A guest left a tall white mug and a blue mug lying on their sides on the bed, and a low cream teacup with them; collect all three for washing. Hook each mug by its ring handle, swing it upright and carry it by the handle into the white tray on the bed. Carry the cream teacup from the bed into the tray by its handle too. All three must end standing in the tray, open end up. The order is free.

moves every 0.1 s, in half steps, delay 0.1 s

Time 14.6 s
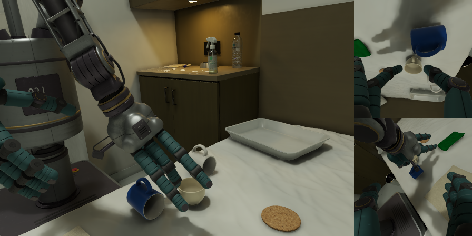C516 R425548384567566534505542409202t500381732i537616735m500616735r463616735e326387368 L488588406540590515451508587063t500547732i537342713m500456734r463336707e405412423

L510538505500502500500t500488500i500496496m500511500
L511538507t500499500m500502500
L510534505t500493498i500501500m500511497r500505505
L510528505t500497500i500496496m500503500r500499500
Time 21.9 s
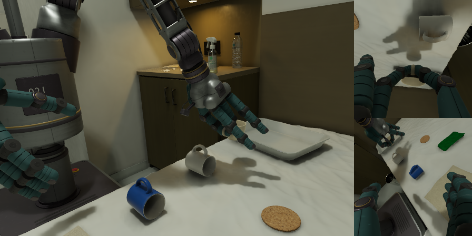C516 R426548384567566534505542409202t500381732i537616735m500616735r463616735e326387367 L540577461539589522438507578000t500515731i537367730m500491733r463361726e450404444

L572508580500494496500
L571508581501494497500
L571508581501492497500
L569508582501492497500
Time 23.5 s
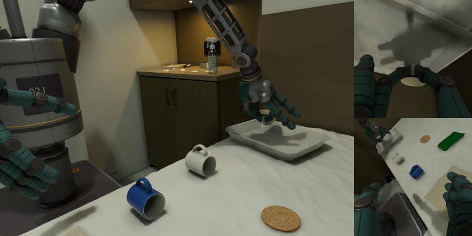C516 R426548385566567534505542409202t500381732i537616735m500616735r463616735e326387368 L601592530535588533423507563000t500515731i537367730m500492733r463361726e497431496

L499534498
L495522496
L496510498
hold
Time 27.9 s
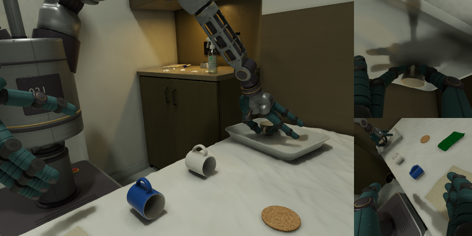C516 R426548385566566534505542409202t500381732i537616735m500616735r463616735e326387367 L602606532536589528423511563034t500533732i537349718m500471735r463342712e500443502

L481448484r500495495
L470430478501498502500i500494494
L458426462502490503500i500497497r500497497
L446434451504480502500r500494494
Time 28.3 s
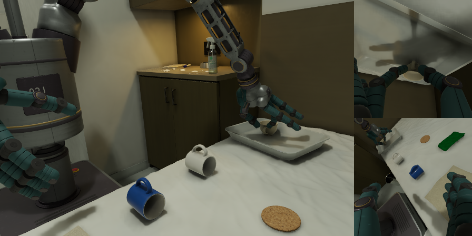C516 R426548385567566534505542409202t500381732i537616735m500616735r463616735e326387367 L598595528536589528423512563030t500530732i537337708m500472734r463341711e498432497

L436450438505472501500i500499499r500494494
L430462431507464503500r500494494
L426470425508460505500r500496496
L426474425508460505500r500496496
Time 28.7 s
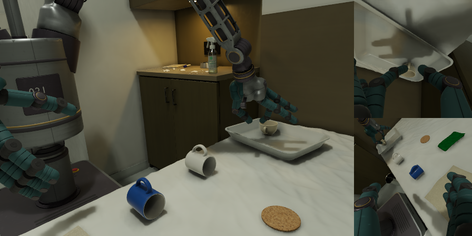C516 R426548385567566534505542409202t500381732i537616735m500616735r463616735e326387367 L586586516531589535413512548030t500530732i537336707m500472734r463341711e489422481

L426476425508460505500
L425476426508460505500r500496496
L425480426507462503500r500496496
L427482427507462503500r500496496
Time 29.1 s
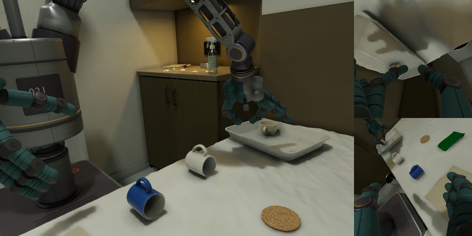C516 R426548385566566534505542409202t500381732i537616735m500616735r463616735e326387367 L569581499516587546402509517030t500530732i537336706m500472734r463343713e480422467

L427484427506462506500r500496496
L427484427504462507500r500496496
L426486428504462507500r500496496
L426488428503462505500r500495496
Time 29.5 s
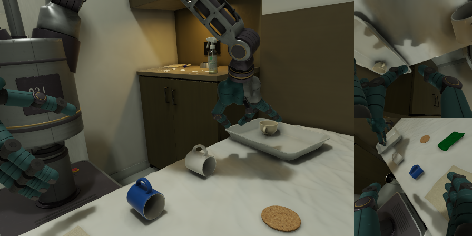C516 R426548385566566534505542409202t500381732i537616735m500616735r463616735e326387368 L553578484501586551401508489030t500530732i537336706m500472734r463346715e474425458

L426488428503462505500
L425488431504460507500
L427488430502460508500r500494494
L429490433501462506500r500494495
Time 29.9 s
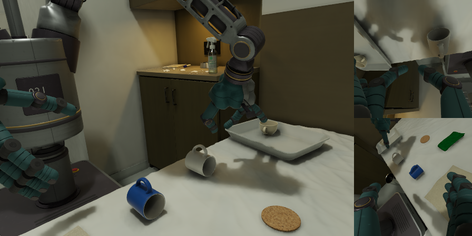C516 R426548385566566534505542409202t500381732i537616735m500616735r463616735e326387368 L537575468485584552408507462030t500530732i537336706m500472734r463341712e470429454

L435490439500466507500r500494495
L442490447500470507500
L459492464500478507500r500497497
L475496478499486505500r500499499
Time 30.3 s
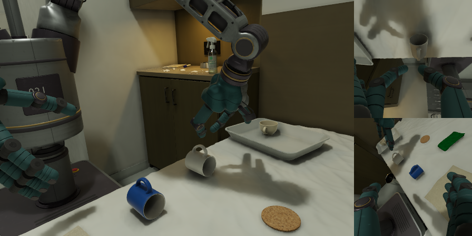C516 R426548385567566534505542409202t500381732i537616735m500616735r463616735e326387368 L524574456472583548419506442030t500530732i537336706m500472734r463336707e469432452

L488498491
hold
hold
hold
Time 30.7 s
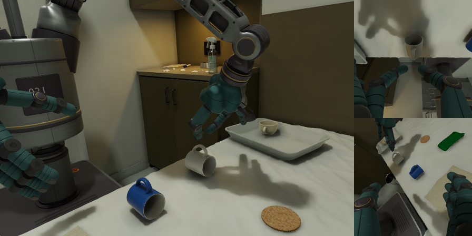C516 R426548385567566534505542409202t500381732i537616735m500616735r463616735e326387368 L522574454468583546421504438030t500530732i537336706m500472734r463336706e469433453

hold
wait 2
L498498504
hold
L499498503
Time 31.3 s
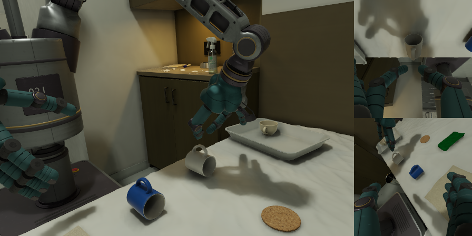C516 R426548385567566534505542409202t500381732i537616735m500616735r463616735e326387367 L522574454468583546421504438030t500530732i537336706m500472734r463336706e470433453

hold
hold
L499504503500498500500t500499500i500500501m500502500r500501501
L499516503t500496499i500505505m500506498r500505505
L498534504502496499500t500499500i500500501m500502500r500501500
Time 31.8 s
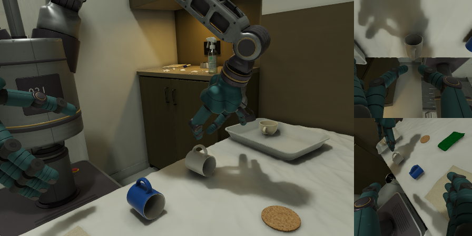C516 R426548385567566534505542409202t500381732i537616735m500616735r463616735e326387367 L522574454468583546422504438029t500530732i537336706m500472734r463336707e470434453

L498544504501494497500m500499500r500499499
L497546507i500498498r500496496
L496542512499498498500
L491538515i500498498
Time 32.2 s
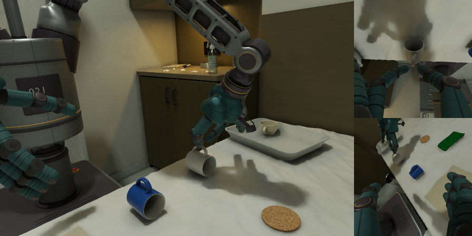C516 R426548385566566534505542409202t500381732i537616735m500616735r463616735e326387368 L522583455467582546424505435026t500529731i537337708m500474734r463340710e471443454

L489532516r500495495
L489524513i500496496
L492516510r500494495
L494506506
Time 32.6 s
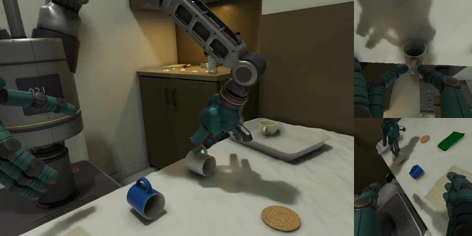C516 R426548385567566534505542409202t500381732i537616735m500616735r463616735e326387368 L520590457466582546424505435027t500529731i537339709m500473734r463340710e472447455

Lr500496496
Lr500500499
Lt500498500i500497497m500502500r500501501
Lt500496500m500504500
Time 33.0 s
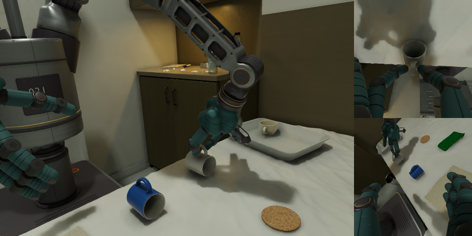C516 R426548385567566534505542409202t500381732i537616735m500616735r463616735e326387368 L519592458467583545424505435027t500529731i537339710m500473734r463336706e471447455

hold
Lt500496500m500504500
Lt500496500m500504500
Lt500496500m500504500
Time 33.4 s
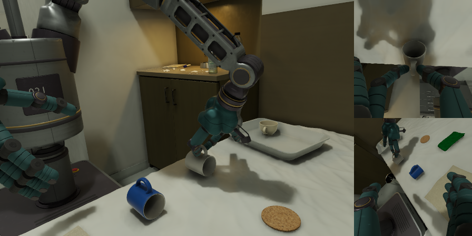C516 R426548385567566534505542409202t500381732i537616735m500616735r463616735e326387367 L520592458467583545424505435020t500525731i537340711m500477734r463336707e471446455

Lt500496500m500504500
Lt500496500m500504500
Lt500496500m500504500
Lt500496500m500504500
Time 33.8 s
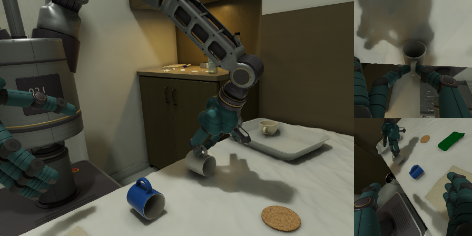C516 R426548385567566534505542409202t500381732i537616735m500616735r463616735e326387368 L520592458467583545424505435010t500521731i537340711m500482734r463336707e471446455

Lt500496500m500504500
Lt500496500m500504500
Lt500496500m500504500
Lt500496500m500505500
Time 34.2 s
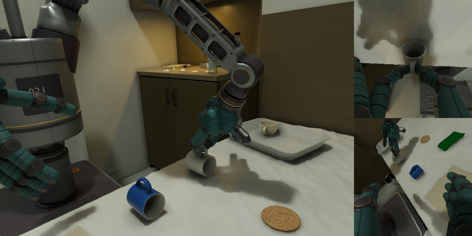C516 R426548385567566534505542409202t500381732i537616735m500616735r463616735e326387368 L520592458467583545424505435002t500516731i537340711m500486734r463336707e471446455

Lt500501500m500501500
Lt500495497i500498498m500510495r500502502
Lt500489495i500503503m500518491r500508507
Lt500493497i500509507m500512495r500511509
Li500511508r500511509
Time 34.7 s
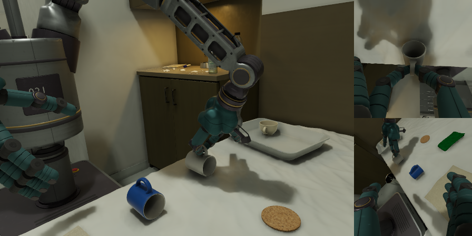C516 R426548385567566534505542409202t500381732i537616735m500616735r463616735e326387368 L519592458467583545424505435000t500514731i537342713m500490733r463338709e471447455

Lt500493497i500511508m500511495r500510508
Li500511507r500510507
Lt500492497i500511507m500513494r500511507
L500494500i500509506r500507505
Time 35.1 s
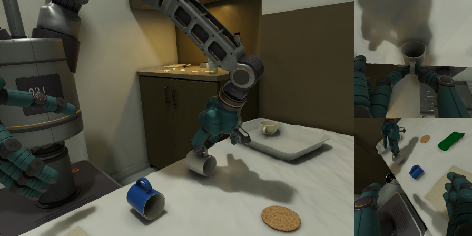C516 R426548385567566534505542409202t500381732i537616735m500616735r463616735e326387368 L519592458467583545424505435000t500513731i537355722m500490733r463351720e471447455

Li500509505m500514494r500509505
Lt500491497i500506503
Lt500491496i500502501m500515493r500503501
Li500503501r500505502
